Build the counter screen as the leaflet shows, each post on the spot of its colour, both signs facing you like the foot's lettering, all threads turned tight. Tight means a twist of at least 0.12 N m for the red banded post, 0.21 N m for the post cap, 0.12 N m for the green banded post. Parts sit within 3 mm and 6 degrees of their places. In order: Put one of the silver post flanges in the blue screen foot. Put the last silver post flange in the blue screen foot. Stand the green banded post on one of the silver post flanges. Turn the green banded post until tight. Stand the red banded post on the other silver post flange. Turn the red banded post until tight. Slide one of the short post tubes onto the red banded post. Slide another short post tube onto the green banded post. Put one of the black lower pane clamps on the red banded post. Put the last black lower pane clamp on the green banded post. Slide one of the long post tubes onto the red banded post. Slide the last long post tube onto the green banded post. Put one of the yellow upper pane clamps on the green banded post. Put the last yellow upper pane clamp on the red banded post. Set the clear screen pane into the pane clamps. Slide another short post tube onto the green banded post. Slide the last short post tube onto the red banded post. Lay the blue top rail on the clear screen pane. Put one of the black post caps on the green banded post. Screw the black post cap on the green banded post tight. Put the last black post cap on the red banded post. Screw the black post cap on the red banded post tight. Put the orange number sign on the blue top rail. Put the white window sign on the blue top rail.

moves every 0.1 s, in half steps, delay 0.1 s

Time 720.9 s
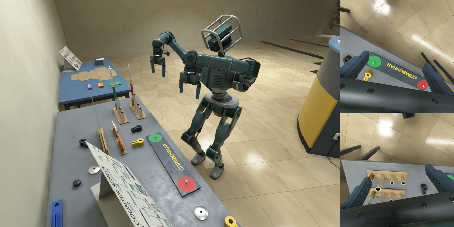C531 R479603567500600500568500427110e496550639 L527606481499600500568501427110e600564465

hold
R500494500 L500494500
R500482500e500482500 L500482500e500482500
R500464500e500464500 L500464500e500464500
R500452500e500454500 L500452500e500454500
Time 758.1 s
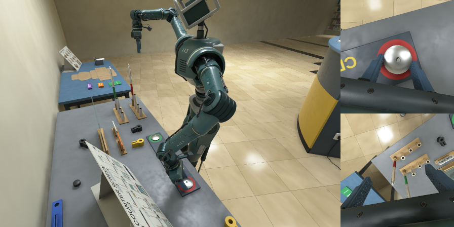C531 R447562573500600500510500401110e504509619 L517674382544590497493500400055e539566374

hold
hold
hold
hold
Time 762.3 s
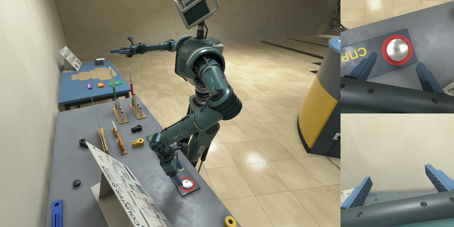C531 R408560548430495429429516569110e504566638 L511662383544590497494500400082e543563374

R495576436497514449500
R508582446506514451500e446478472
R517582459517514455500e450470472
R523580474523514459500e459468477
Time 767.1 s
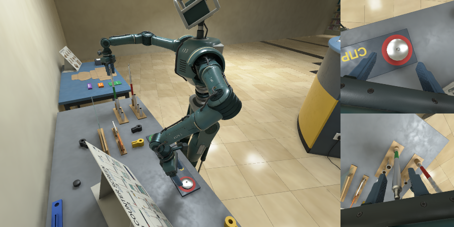C531 R390601562499600501532500595045e459545594 L511662383544590497494500400082e542563374

R500500500
hold
R500500500500500500460
R500500500500500500460
R500500500500500500460
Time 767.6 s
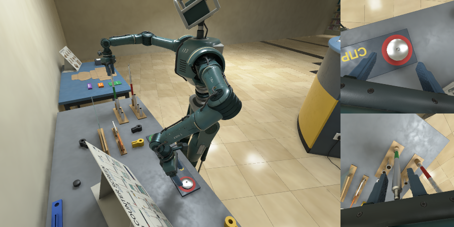C531 R391602562499600501532500595036e459545594 L511662383544590497494500400082e542563374

hold
hold
hold
hold
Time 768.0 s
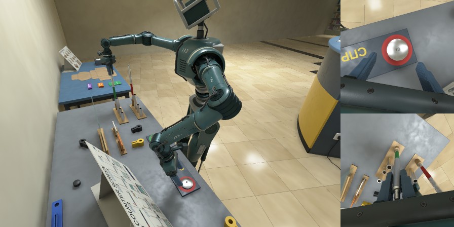C531 R390602561499600500532500595015e459545594 L511662383544590497494500400082e542563374

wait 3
R500476500
R500450500
R500436500e501468488
R500440500e503468488
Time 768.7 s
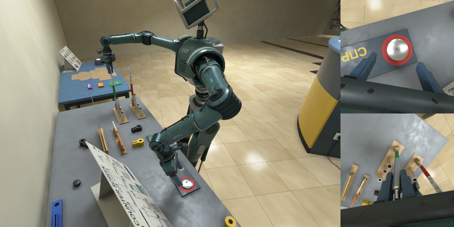C531 R390597562499600500532500595015e460543594 L511662383544590497494500400082e542563374

R500438500
R506442495
R539456480502498499500
R576470463500496500500
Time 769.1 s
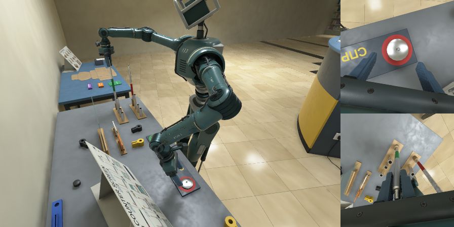C531 R391584561499600501532500595015e460537592 L511662383544590497494500400082e542563374

R597478456500496500500e534476555
R599480451500496500500e533476544
R597482447499496498500e527478531
R596484445499496498500e522482523
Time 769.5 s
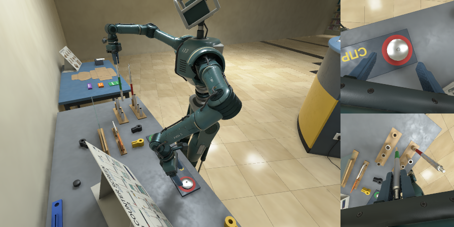C531 R409579553498600502530499596015e467532602 L511662383544590497494500400082e542563374

R597484443499494498500e516486515
R594486442e511482504
R593488438499496498500e506480493
R591488435500494500500e502478486
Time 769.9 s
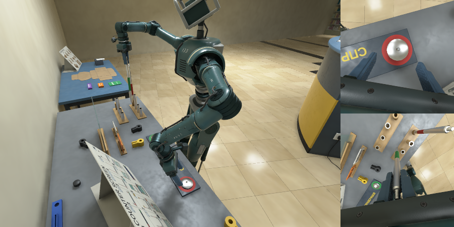C531 R430576541499600501526499596015e470528605 L511662383544590497494500400082e542563374

R589490431500494500500e497476475
R586492428500494500500e493474466
R582496423499494498500e489472452
R577498419499494498500e487472442
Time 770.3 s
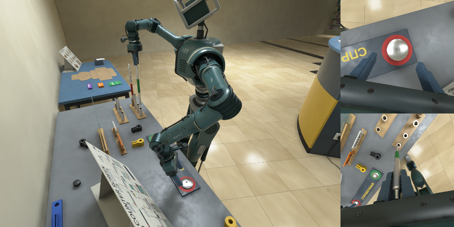C531 R449575527499600501522499597015e470523600 L511662383544590497494500400082e542563374

R574502416500494500500e485476432
R568506412500492500500e484478422
R561512407500492500500e484482413
R551516404498494501500e487486405
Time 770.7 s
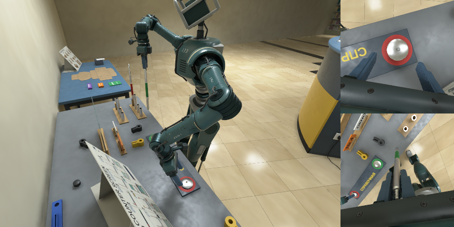C531 R465576510499600501517499598015e467518585 L511662383544590497493500400082e542563374

R540520400500494500500e489494399
R531524398499492498500e492504396
R518532395499492498500e497514396
R506536396498492501500e500522399
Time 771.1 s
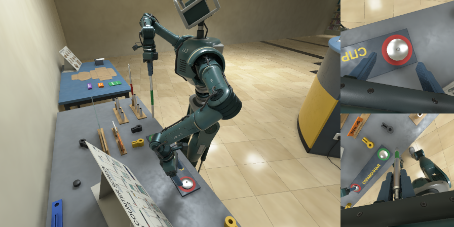C531 R474580489499600502512498599015e464516563 L511662383543590497494500400082e542563374

R493540398498492501500e504530402
R486540407498494501500e506534412
R489526441e506524445
hold
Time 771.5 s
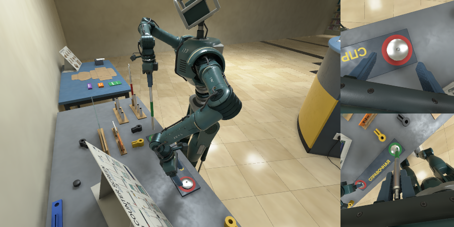C531 R474588468499600501507499600015e465522542 L511662383544590497493500400082e542563374

hold
R497498503
R498500501
R509508505501500497500
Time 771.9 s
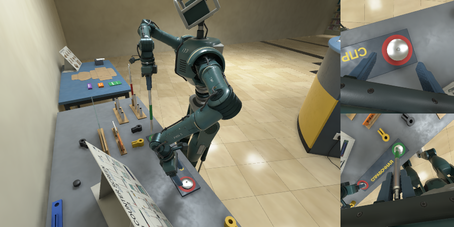C531 R473590465499600500507500600015e465524539 L511662383544590497494500400082e542563374

R518516510
R516518510499500498500
R507516506
R503510501
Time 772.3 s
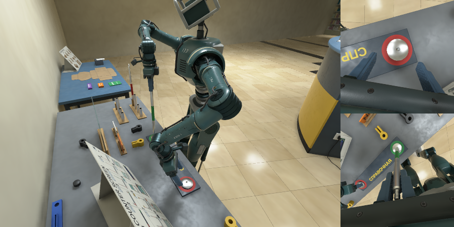C531 R476593467500600500506500600015e465525540 L511662383544590497494500400082e542563374

hold
hold
hold
R503500501
R504502500
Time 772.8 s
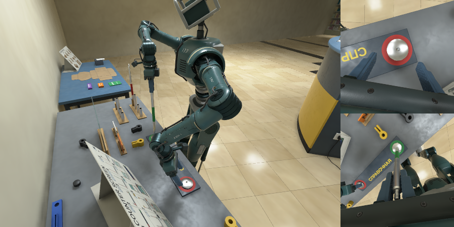C531 R476594467500600500506500600015e464525540 L511662383544590497494500400082e542563374

hold
R502502499
R500502500
hold
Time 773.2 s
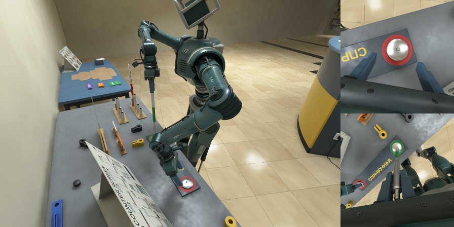C531 R477595467500600500506500600015e464525540 L511662383544590497494500400082e542563374

hold
hold
R499504498500500500505
R499508498
R500510500
